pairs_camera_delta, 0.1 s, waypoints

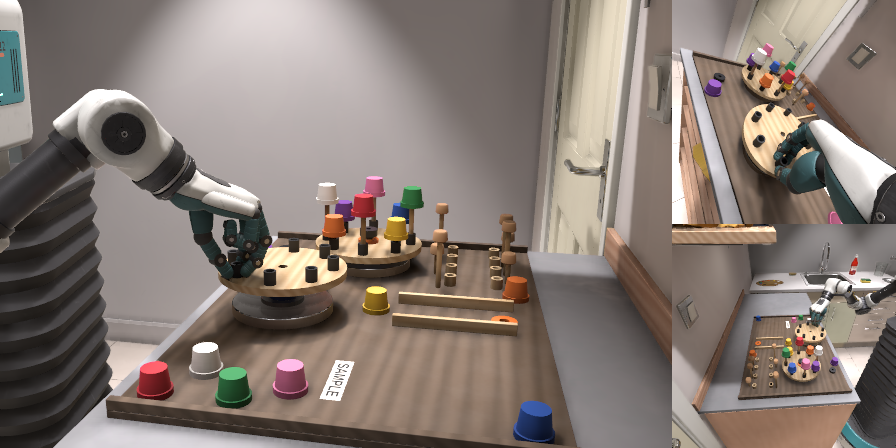R -126 52 824, 8 93 36, 89 -23 40, 5, tips 14 38 124, 25 57 126, 6 59 125, -10 43 56, -22 42 51. Base. Camera 350, 0 -96 -26

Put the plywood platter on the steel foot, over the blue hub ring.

position x=-1 y=+11 z=+4 rotation rx=+0.5 ry=+0.4 rz=-0.7 grip=-5 thumb thumb_x=+5 thumb_y=+21 thumb_z=-8 index index_x=-3 index_y=-11 index_z=-4 middle middle_x=+0 middle_y=-11 middle_z=-6 ring ring_x=+0 ring_y=-1 ring_z=+0 little little_x=+1 little_y=-1 little_z=+1 | base forward=+0 left=+0 turn_left=+0.0
